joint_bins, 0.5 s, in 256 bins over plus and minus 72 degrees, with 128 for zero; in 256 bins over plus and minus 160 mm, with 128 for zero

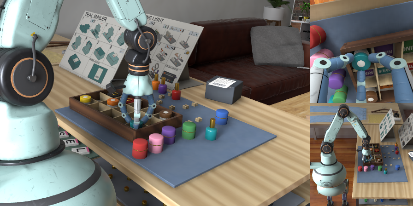R joints 83 22 129 21 29 -64, 15 -371 63, -1 0 -100, 79 -61 0, 34, tips 0 -25 146, 21 12 146, -22 13 146. Torso joints 188. Base. Camera -789 271 518, 70 -62 -36, -64 -76 6

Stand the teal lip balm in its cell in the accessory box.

128 128 128 128 128 128 76 128 120 130 136 133 130 121 131 130 128 128 128 128
